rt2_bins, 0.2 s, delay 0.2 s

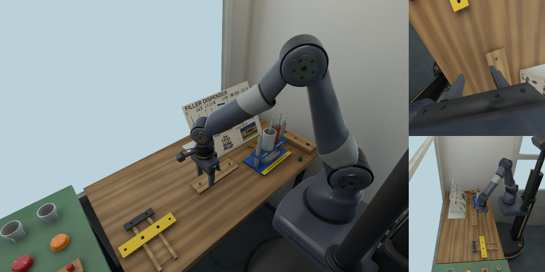R 409 258 132, 0 -1 -100, 100 -5 0, 60. Base. Camera -39 610 778, 62 -49 -62, -64 -77 -3

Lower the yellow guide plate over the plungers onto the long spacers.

0 130 165 117 127 128 129 117 128 128 128
